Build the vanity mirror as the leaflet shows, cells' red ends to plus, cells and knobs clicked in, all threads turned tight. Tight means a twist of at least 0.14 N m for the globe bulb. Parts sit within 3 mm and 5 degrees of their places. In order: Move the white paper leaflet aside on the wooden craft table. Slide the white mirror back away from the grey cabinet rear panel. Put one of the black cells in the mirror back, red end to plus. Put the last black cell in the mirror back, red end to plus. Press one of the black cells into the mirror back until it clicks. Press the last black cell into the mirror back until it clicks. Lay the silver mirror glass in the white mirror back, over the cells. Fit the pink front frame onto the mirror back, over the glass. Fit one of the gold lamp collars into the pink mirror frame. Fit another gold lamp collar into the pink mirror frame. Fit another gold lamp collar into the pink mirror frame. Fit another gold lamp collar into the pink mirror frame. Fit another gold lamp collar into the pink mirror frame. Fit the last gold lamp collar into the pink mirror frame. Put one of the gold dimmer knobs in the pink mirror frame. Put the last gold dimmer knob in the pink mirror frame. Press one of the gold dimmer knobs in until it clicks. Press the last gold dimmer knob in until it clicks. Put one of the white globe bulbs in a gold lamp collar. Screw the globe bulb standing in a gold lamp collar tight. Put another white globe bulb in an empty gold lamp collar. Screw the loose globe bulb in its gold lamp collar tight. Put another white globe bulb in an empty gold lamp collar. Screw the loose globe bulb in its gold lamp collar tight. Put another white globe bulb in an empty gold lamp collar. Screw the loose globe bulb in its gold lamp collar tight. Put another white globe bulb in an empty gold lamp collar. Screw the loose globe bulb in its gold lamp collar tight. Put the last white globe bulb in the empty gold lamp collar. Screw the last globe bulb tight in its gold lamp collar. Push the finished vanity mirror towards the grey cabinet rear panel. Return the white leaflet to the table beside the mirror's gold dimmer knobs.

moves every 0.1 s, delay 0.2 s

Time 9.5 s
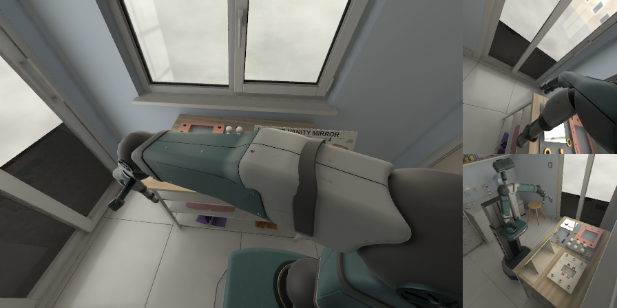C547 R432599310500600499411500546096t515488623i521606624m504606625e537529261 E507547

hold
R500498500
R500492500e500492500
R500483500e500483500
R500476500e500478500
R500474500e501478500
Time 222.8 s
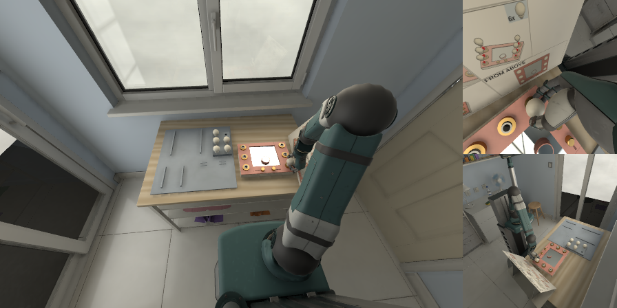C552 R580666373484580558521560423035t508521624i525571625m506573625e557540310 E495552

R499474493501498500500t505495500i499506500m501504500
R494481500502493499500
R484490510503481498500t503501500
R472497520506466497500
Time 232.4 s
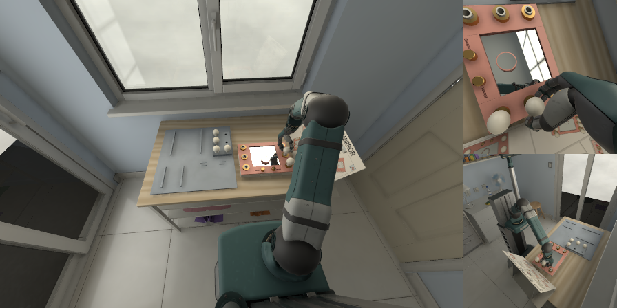C552 R577666394539580454449560561045t515517624i523577626m506577625e557558331 E495552

R497501495500447500500
R498500495500445500500
R499499494500445500500
R501499494500445500500
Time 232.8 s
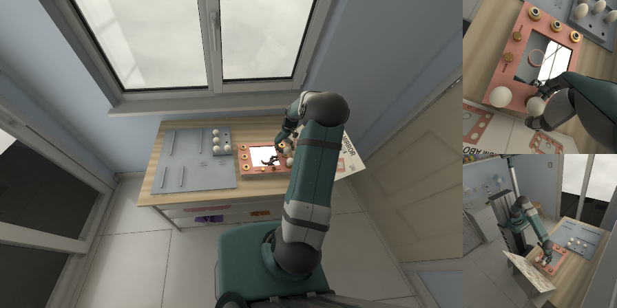C552 R577666393560580493421560510044t515517624i524576626m506577625e554554328 E495552

R502500494500445500500
R503500495500447500500t500505500i500495500m500495500
R503500496499457500500
R502500497499469500500t500505500i500495500m500495500
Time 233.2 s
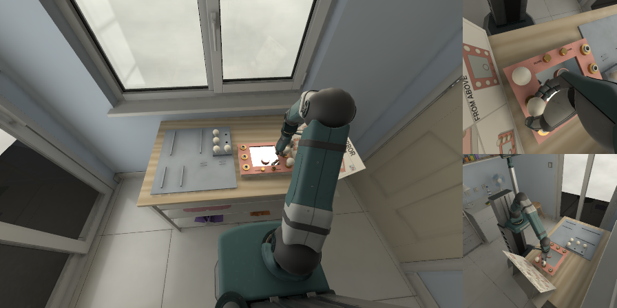C552 R577666393547580538438561451042t515518624i524575626m506575625e553550324 E495552

R502500499500483500500t500504500i500499500m501501500
R501500500t500501500
R500500501500499500500t500506499i500496499m500496499
R501500500t500512497i499492498m500492498
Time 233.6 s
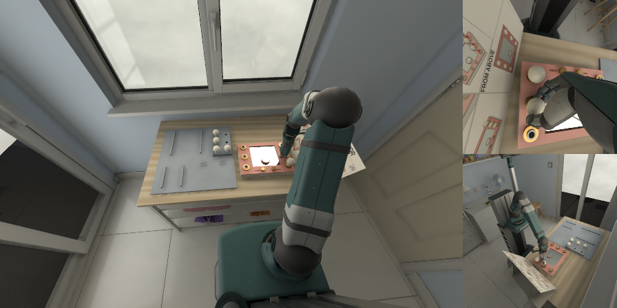C552 R577666392534580550455560434036t516522625i524573626m507574626e554548323 E495552

R500500500
R500500500500502500500
R499500501500512500500t501512497m500493498
R498500502500524500500i499493499
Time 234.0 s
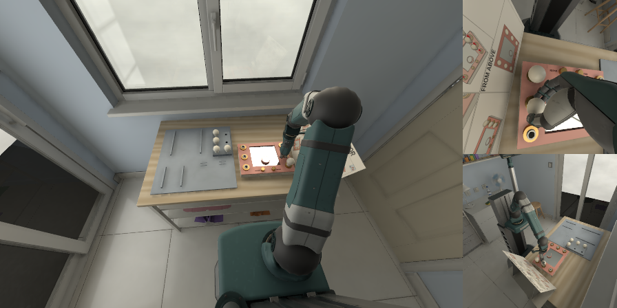C552 R577666392534580549454560434033t515523624i524571625m507573625e554549323 E495552

R497500504500539500500t502514497m500492498
R497500506501550500500t502515496i499492498m499491497
R498500507501555500500t502516496i499491498m499490497
R500500507501557500500
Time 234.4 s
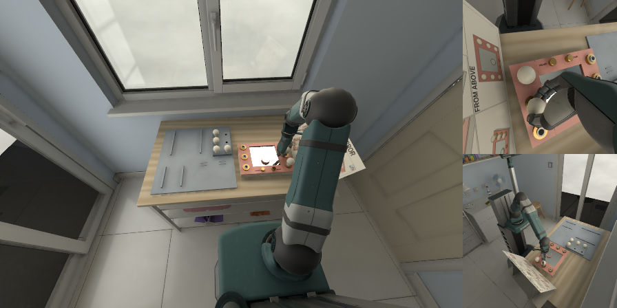C552 R577666393554580525428560466033t516524624i524571625m506573625e553551326 E495552

R501500507501557500500t501516496m500490497
R502500507500557500500
R505500507500557500500
R506500506501557500500
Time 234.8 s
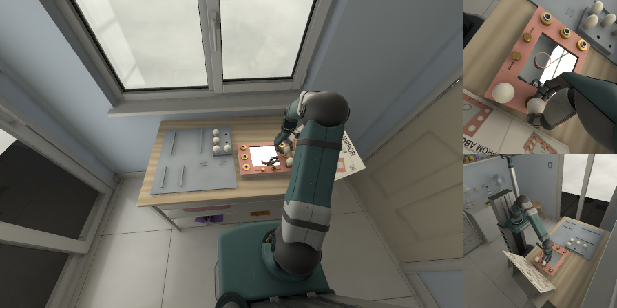C552 R577666393553580471430560537033t516524624i524571625m506573625e555556330 E495552

R507500505501557499500
R508500503501556500500
R508500502500556500500
R509500501500557500500
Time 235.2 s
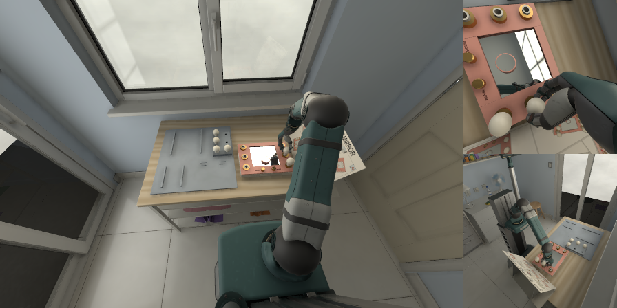C552 R578666394521580443473560575032t517524624i524571625m506572625e558559331 E495552

R509500499500557500500
R508499498500557500500
R508500496500557500500t498517496m500492498
R507500495500557500500
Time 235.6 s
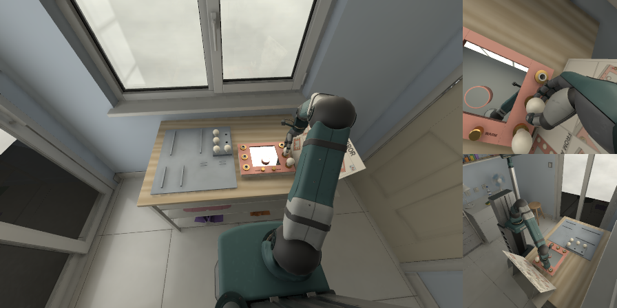C552 R578666394472580447537560571032t517523624i524570625m506571625e562558330 E495552

R506500494500557500500
R505499493500557500500
R503500493500556500500
R502500493499556500500
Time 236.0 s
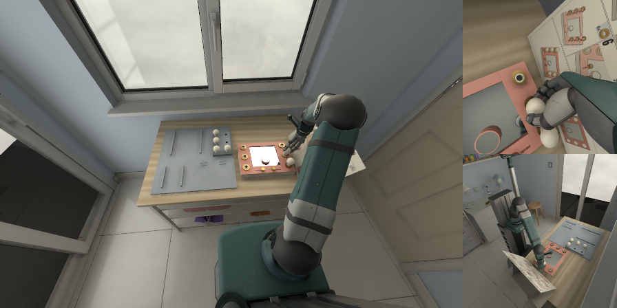C552 R579666393442580485577560520032t516523624i524570625m506571625e563554325 E495552

R500500493499557500500
R498499493500555500500
R498499494500545500500
R498500496499531500500t501514497i499495499m500494498
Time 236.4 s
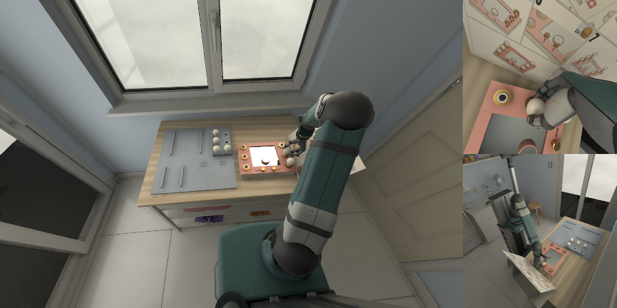C552 R579666393452580537564560452032t514523624i524569625m506571625e560550322 E495552

R500500499499507500500t500505499i500498499m500498499
R502499501500482500500t500499500i500501500m500501500
R503499503500462500500t500497500i500503500m500503500
R503500504500450500500t499496500i500504500m500505500
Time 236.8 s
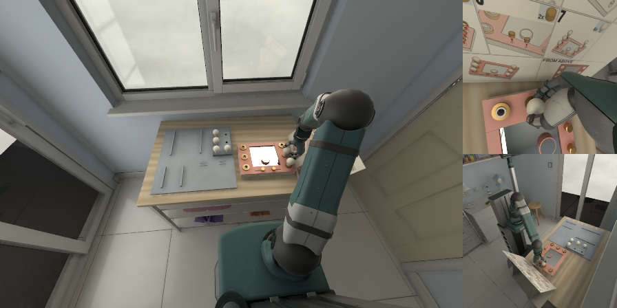C552 R579666393454580539561560448034t515522624i524570625m506572625e560549322 E495552

R502500506500444500500
R501500507500443500500i500502500m500502500
R499500506500443500500t500499500i500502500
R498500505501443500500
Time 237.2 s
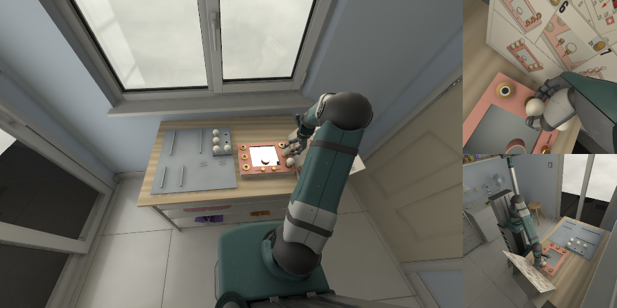C552 R579666393440580495580560506042t514518624i524574625m506576625e562553325 E495552

R497500505501443500500t501500500
R496500504500444500500
R495500504500444500500
R494500503500444500500
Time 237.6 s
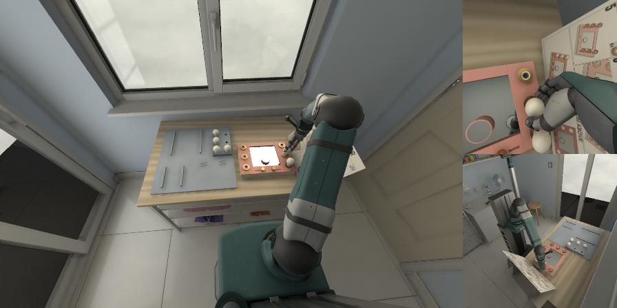C552 R579666394463580452549560563043t515518624i524575625m506576625e562557329 E495552

R494500501500443500500
R494500499500443500500
R494500498500444500500
R494499498500444500500
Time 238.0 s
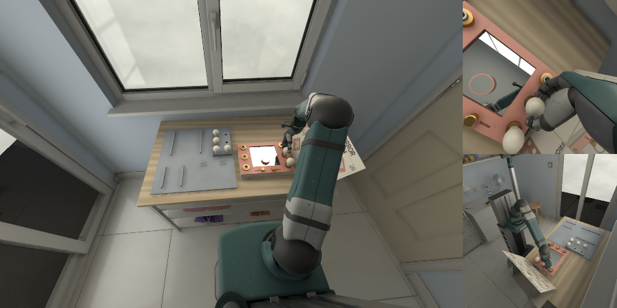C552 R578667394510580441487560579043t515518624i524575625m506576625e559559331 E495552

R495499497500443500500
R496500495500443500500
R497500494500444500500
R498500494500444500500
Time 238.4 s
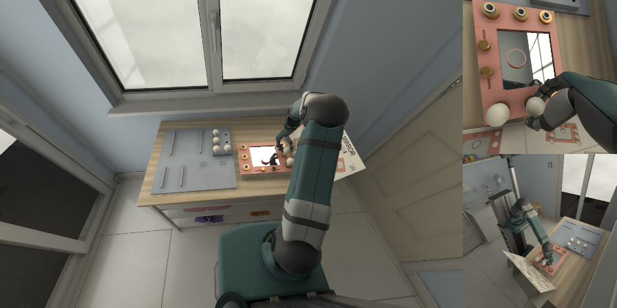C552 R577666394551580468433560543043t515518624i524575625m506576625e555557330 E495552

R499500494500443500500
R501500494499443500500
R502500494499444500500
R503500495500445500500t500505500i499496500m500495500
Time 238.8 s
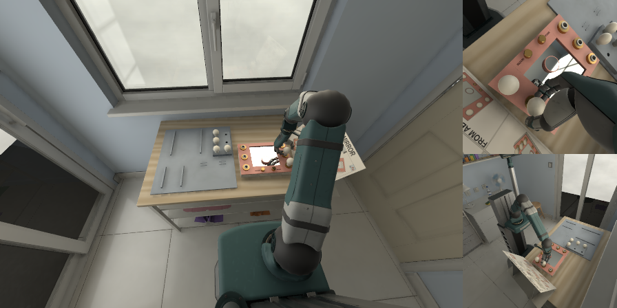C552 R577666393558580516423560480043t515518624i524575625m506576625e553552327 E495552

R503500496500455500500
R502499498500467500500t500505500i500496500m500495500
R501500499500483500500t500505500i500496500m500501500
R501500500500494500500t500502499i500499500m500499499
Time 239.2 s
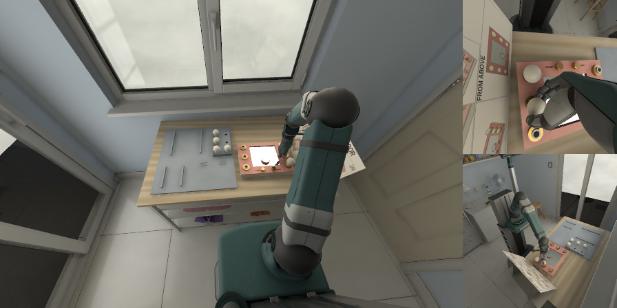C552 R577666392536580548452560437036t515522625i524572625m506573625e554549323 E495552

Rt500509498i499497500m500495499
Rt501515496i499494499m500491498
R500500500500502500500t500512498i499495499m500493499
R499500501500512500500i499494499m500493498
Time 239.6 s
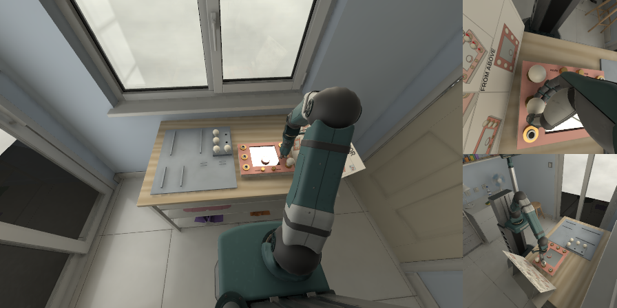C552 R577666392534580550455560434033t516523624i524571625m506572625e554549323 E495552

R498500502500524500500t500513497m500492498
R497500504500539500500t501515496i499493498m500491497
R497500505500550500500t502517496i499492498m500490497
R498500507501555500500
